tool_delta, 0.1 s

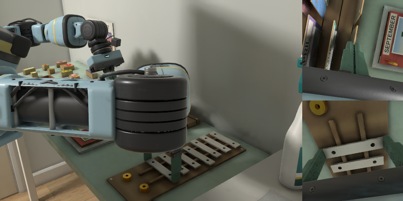R 3 473 684, 0 100 0, -59 0 81, 103. L -139 389 1027, 30 87 -39, -81 2 -58, 1. Base. Camera 1278, -2 39 92, 100 5 0

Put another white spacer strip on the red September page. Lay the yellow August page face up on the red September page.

R500500496500500500495 L500500500500500500499 B500500500
